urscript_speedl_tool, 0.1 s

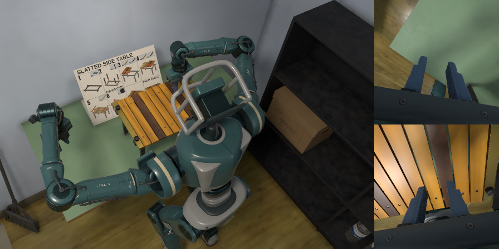R 49 1114 991, 8 98 -15, 85 1 52, 32. L -411 1142 703, 0 100 -1, 49 1 87, 32. Base. Camera 1416, 6 81 59, 100 -7 0

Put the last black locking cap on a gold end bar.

speedl(in_tool([0.117, 0.257, 0.039, 0.01, 0.23, -0.03]), a=5) # right
rq_move(181) # right
speedl(in_tool([0.000, 0.000, 0.000, 0.00, 0.00, 0.00]), a=5) # left
rq_move(181) # left
set_base([0.000, 0.000, 0.00])
